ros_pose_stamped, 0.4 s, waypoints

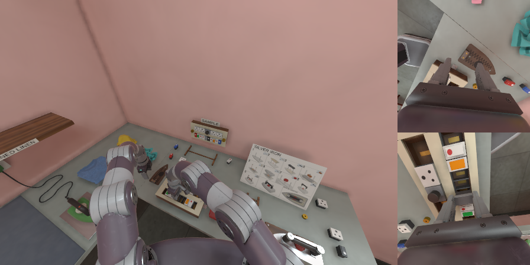R 419 147 91, 0 0 -100, -92 39 0, 42. L 537 360 131, 1 0 -100, 100 3 1, 58. Base. Camera 29 5 914, 77 2 -64, 2 -100 0
right_pose: {position: {x: 0.4191, y: 0.1469, z: 0.0906}, orientation: {x: -0.553, y: 0.833, z: 0.002, w: 0.000}}
right_gripper: {position: 0.0416}
left_pose: {position: {x: 0.5371, y: 0.3599, z: 0.1314}, orientation: {x: 0.695, y: 0.719, z: 0.003, w: 0.005}}
left_gripper: {position: 0.0580}
base: {forward: 0.0000, left: 0.0000, turn_left: 0.000}

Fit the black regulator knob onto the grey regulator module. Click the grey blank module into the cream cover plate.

right_pose: {position: {x: 0.4192, y: 0.1467, z: 0.0705}, orientation: {x: -0.553, y: 0.833, z: 0.000, w: 0.003}}
right_gripper: {position: 0.0317}
base: {forward: 0.0000, left: -0.0001, turn_left: 0.000}
